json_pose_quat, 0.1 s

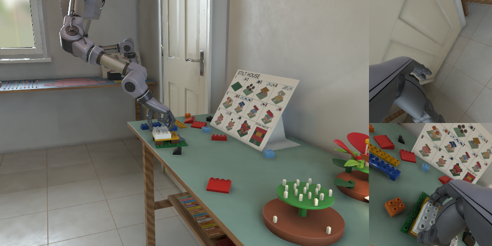R 364 -577 55, 0 3 -100, 100 10 0, 57, tips 15 11 124, 24 83 125, 5 83 125, -12 42 56, -28 39 51. L 218 358 152, -47 26 -85, -88 -3 48, 96, tips 15 12 123, 26 -105 124, 5 -106 125, -16 -106 122, -39 -101 104. Base. Camera 297 -1880 428, 12 96 -26, 99 -13 0
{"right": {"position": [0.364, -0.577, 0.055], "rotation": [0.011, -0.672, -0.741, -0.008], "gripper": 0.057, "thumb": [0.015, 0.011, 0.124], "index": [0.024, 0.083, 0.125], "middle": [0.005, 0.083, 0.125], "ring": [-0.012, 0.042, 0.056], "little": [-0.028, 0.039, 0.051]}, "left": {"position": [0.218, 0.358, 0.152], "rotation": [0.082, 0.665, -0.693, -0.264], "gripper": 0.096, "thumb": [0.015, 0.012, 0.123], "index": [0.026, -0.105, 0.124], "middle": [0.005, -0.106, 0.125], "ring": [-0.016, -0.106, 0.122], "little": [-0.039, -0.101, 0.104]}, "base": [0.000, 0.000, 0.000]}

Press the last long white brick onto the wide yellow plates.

{"right": {"position": [0.363, -0.575, 0.049], "gripper": 0.043, "thumb": [0.019, 0.052, 0.113], "index": [0.022, 0.061, 0.122], "middle": [0.005, 0.062, 0.119], "ring": [-0.011, 0.041, 0.057], "little": [-0.027, 0.039, 0.052]}, "left": {"rotation": [0.083, 0.665, -0.693, -0.264], "little": [-0.040, -0.102, 0.103]}}
